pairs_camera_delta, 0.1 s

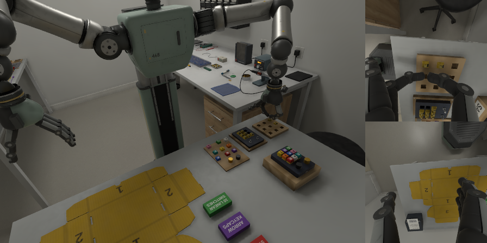R -392 72 571, 10 82 57, 88 -34 33, 126, tips 0 -75 145, 23 74 147, 0 74 147, -23 74 147. L 408 -21 959, 10 82 56, 47 46 -76, 3, tips 0 11 129, 23 -99 132, 0 -10 131, -23 -101 131. Base. Camera 603, -10 -82 -56

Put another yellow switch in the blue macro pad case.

R: position x=+0 y=-1 z=-1 rotation rx=-0.1 ry=+0.0 rz=+0.0 | L: position x=+9 y=+0 z=+9 rotation rx=+0.1 ry=+0.0 rz=-0.1 grip=+1 thumb thumb_x=+0 thumb_y=+0 thumb_z=+0 index index_x=+0 index_y=-3 index_z=-3 middle middle_x=+0 middle_y=+0 middle_z=+0 ring ring_x=+0 ring_y=-2 ring_z=-2 | base forward=+0 left=+0 turn_left=+0.0
